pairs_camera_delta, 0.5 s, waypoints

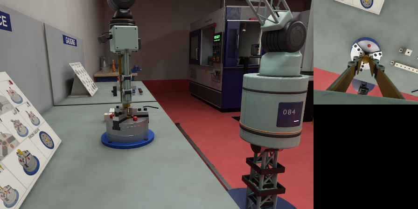R -115 -31 787, 1 98 22, -32 -20 92, 29. Camera 307, -1 -98 -22

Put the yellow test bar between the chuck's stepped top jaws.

position x=+0 y=+0 z=+0 rotation rx=+0.1 ry=-0.3 rz=+0.0 grip=+11
